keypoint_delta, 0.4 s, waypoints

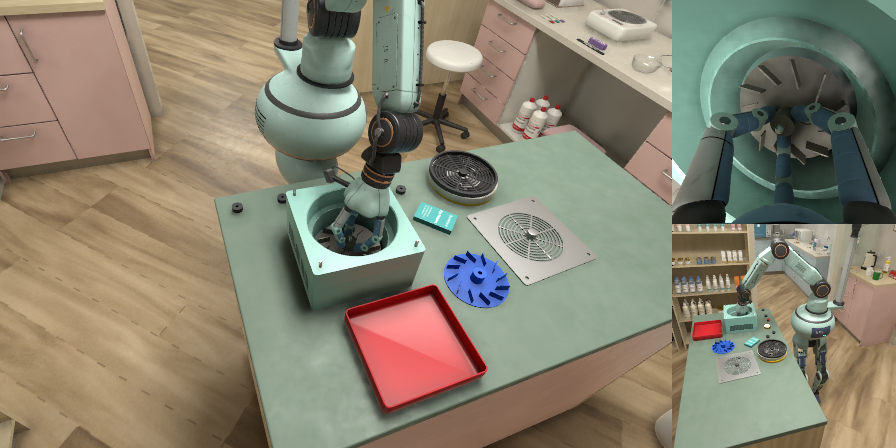R 74 643 542, -24 94 -23, 82 32 48, 22, tips 0 -19 146, 17 9 145, -17 9 146. Base. Camera 1560, 5 74 67, 100 -7 0

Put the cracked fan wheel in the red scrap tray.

R500480500512505507488495493t500515493i482490490m519489489 B500500500
